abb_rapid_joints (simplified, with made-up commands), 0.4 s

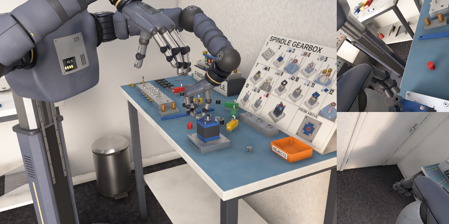R joints 99 43 -67 103 -109 98 -126, 560 -183 383, 0 0 -100, 100 0 0, 96, tips 15 -12 123, 21 106 124, 4 106 125, -13 107 122, -28 104 102. L joints 93 33 -109 81 125 -97 -131, 467 190 113, -1 -1 -100, 100 8 -1, 16, tips 14 -31 124, 23 -62 125, 6 -63 125, -10 -40 66, -21 -39 59. Torso joints 744. Base. Camera 939 -806 575, -47 80 -38, 87 49 -5
T_ROB_R: MoveAbsJ [99.5,43.0,-66.9,102.5,-108.6,97.5,-125.8], v10, fine, tool0;
T_ROB_R: g_MoveTo 96.0;
T_ROB_R: Set_thumb [14.9,-12.0,123.1];
T_ROB_R: Set_index [21.1,105.6,124.2];
T_ROB_R: Set_middle [3.9,106.3,125.3];
T_ROB_R: Set_ring [-12.5,106.7,121.6];
T_ROB_R: Set_little [-28.1,104.4,102.2];
T_ROB_L: MoveAbsJ [93.4,33.1,-109.2,81.5,124.7,-97.4,-131.2], v10, fine, tool0;
T_ROB_L: g_MoveTo 16.5;
T_ROB_L: Set_thumb [14.3,-31.1,123.9];
T_ROB_L: Set_index [23.5,-62.3,125.4];
T_ROB_L: Set_middle [6.0,-62.8,125.4];
T_ROB_L: Set_ring [-9.6,-40.1,65.9];
T_ROB_L: Set_little [-21.3,-38.8,59.4];
Set_torso [743.6];
Set_base [0.0,0.0,0.0];

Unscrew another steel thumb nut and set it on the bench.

T_ROB_R: MoveAbsJ [99.4,43.0,-66.9,102.5,-108.7,97.4,-125.8], v10, fine, tool0;
T_ROB_L: MoveAbsJ [94.2,27.2,-111.0,84.5,112.6,-105.0,-153.8], v60, fine, tool0;
T_ROB_L: g_MoveTo 16.0;
T_ROB_L: Set_thumb [14.3,-32.1,123.1];
T_ROB_L: Set_index [23.5,-62.5,125.4];
T_ROB_L: Set_little [-20.9,-39.1,58.7];
Set_torso [744.5];
Set_base [0.0,-0.1,0.0];
